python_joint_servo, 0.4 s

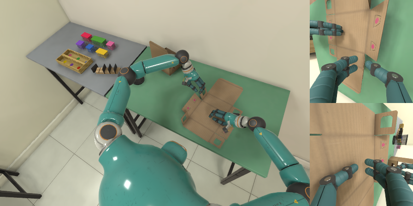R joints 71 55 -69 92 -57 44 121, 489 -31 926, 1 79 -61, 1 61 79, 14, tips 0 -16 145, 12 16 147, -12 16 147. L joints 85 53 -65 75 -69 74 129, 560 119 992, 1 -49 -87, -3 87 -49, 16, tips 0 17 146, 12 -16 147, -12 -16 147. Torso joints 481. Base. Camera 9 -126 1811, 35 41 -84, 62 -77 -13
right.servo_j([1.235, 0.953, -1.202, 1.608, -1.000, 0.762, 2.106])
right.gripper.move(0.014)
right.move_thumb(0.000, -0.016, 0.145)
right.move_index(0.012, 0.016, 0.147)
right.move_middle(-0.012, 0.016, 0.147)
left.servo_j([1.479, 0.921, -1.138, 1.308, -1.212, 1.285, 2.249])
left.gripper.move(0.016)
left.move_thumb(0.000, 0.017, 0.146)
left.move_index(0.012, -0.016, 0.147)
left.move_middle(-0.012, -0.016, 0.147)
torso.move(0.481)
base.move(0.000, 0.000, 0.000)

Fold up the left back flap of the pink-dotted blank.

right.servo_j([1.226, 0.945, -1.206, 1.597, -1.002, 0.762, 2.096])
right.gripper.move(0.034)
right.move_thumb(0.000, -0.035, 0.150)
left.servo_j([1.473, 0.992, -1.177, 1.491, -1.269, 1.288, 2.325])
left.gripper.move(0.053)
left.move_thumb(0.000, 0.036, 0.146)
left.move_index(0.012, -0.034, 0.147)
left.move_middle(-0.012, -0.034, 0.147)
